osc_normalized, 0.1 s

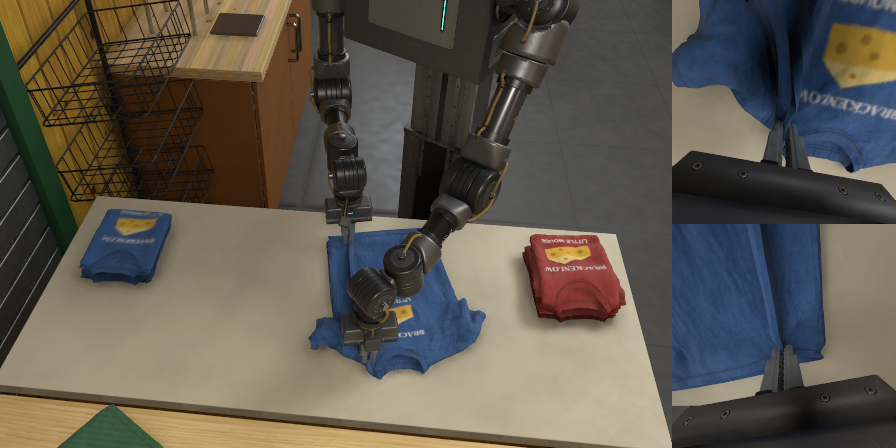R 314 -28 14, 1 0 -100, 68 -73 0, 3. L 579 215 14, 1 0 -100, -68 73 -1, 6. Base. Camera 1289 663 1205, -58 -43 -69, -59 80 0

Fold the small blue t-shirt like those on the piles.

[0.000, 0.000, 0.000, 0.000, 0.000, 0.000, 1.00, 0.004, 0.000, 0.007, 0.000, 0.000, 0.000, 0.86, 0.000, 0.000, 0.000]
